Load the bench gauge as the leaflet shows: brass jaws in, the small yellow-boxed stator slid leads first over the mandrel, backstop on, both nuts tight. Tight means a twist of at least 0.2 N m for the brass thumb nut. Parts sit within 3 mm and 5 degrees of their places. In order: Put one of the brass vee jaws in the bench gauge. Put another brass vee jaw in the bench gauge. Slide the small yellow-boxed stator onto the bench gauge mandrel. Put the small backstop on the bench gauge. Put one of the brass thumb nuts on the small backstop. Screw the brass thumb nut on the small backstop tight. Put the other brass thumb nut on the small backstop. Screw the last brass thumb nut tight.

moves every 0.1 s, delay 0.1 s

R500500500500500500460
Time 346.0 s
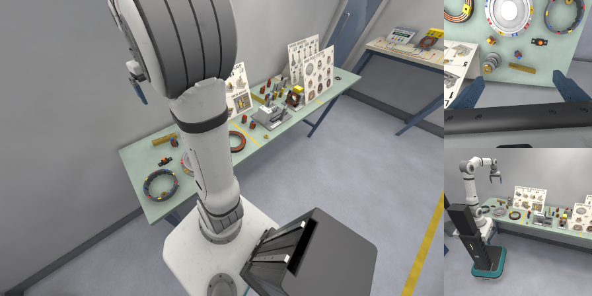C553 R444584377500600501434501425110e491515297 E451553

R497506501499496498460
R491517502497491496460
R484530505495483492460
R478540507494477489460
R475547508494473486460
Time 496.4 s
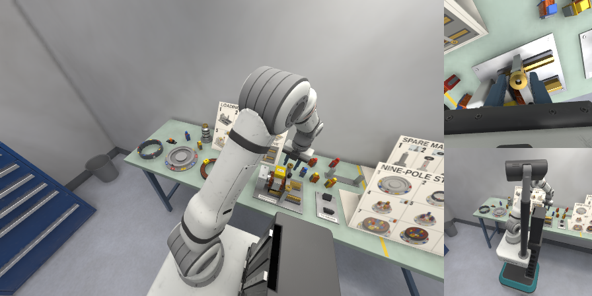C545 R585643361501600500578499437037e524532311 E431544

R499500500500442500500
R500500500500439500500
R500500500499438499500
R500500500499438499500
R499500500500439500500
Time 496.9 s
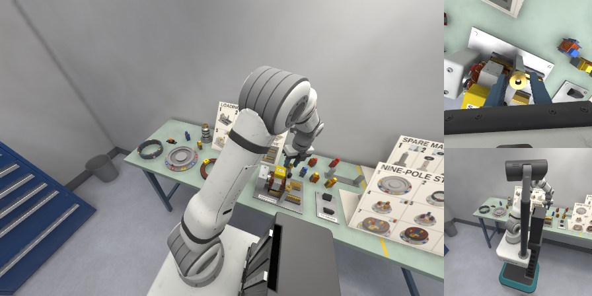C545 R585643361502600500597498524037e524532311 E431544

R500500500500439500500
R500500500499439500500
R500500500499439500500
R499500500499439500500
R500500500500439500500
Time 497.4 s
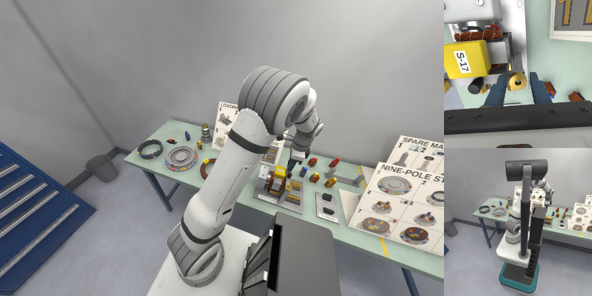C545 R585643361502600500527499596037e524532311 E431544

R500499500500438500500
R500499500499438500500
R500500500499439500500
R500500500499439500500
R500500500500439500500
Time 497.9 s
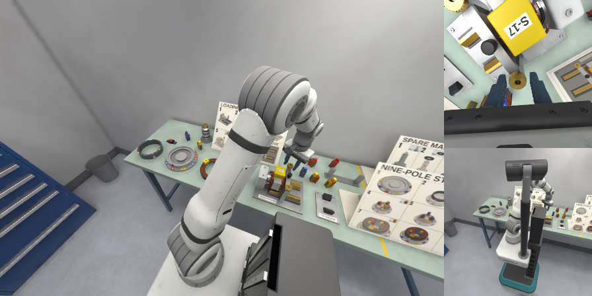C545 R585643361501600500430501571037e524532311 E431544

R500500500500439499500
R500500500500439499500
R499500500499438500500
R500500500499438500500
R500500500500439500500
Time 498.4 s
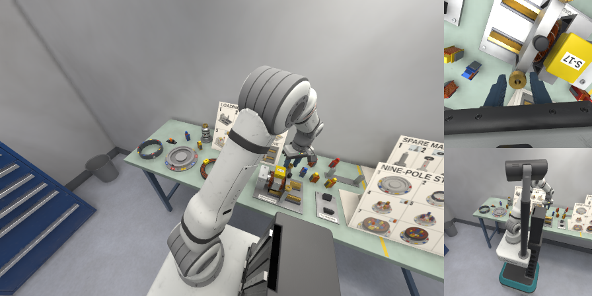C545 R585643361501600500404502474037e524532311 E431544

R500499500500439500500
R500499500500439500500
R500500501499439499500
R500500500500439499500
R499500500500438500500
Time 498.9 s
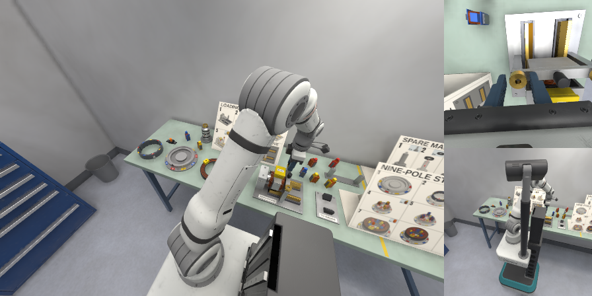C545 R585643361501600500475500403037e524532311 E431544

R500500499500442500500
R500500500499462500500
hold
R500499500500497500500
R500500500
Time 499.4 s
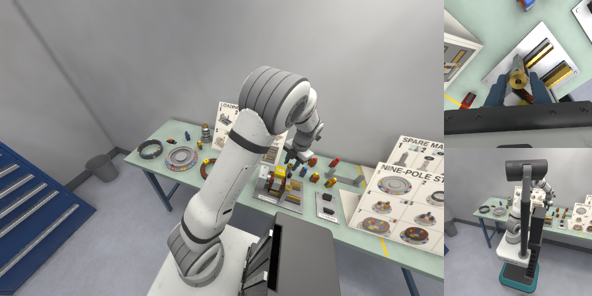C545 R585643361501600500549499413037e524532311 E431544

hold
hold
R500500500500501500463
hold
hold
hold
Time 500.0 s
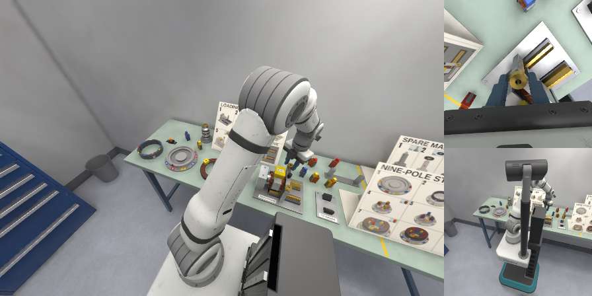C545 R585643361501600500549499413028e524532311 E431544

hold
hold
R499500501500512500500
R499500501500535500500
R499500501501553500500
R499500501501561500500
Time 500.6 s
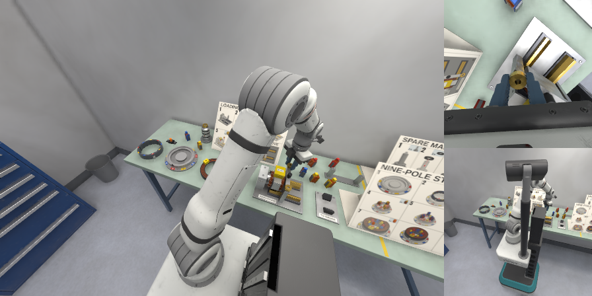C545 R585643361501600500521500402026e524532312 E431544

R499500501501562500500
R499500500501562500500
R499500500501562500500
R499500500501562500500
R499500500501562500500
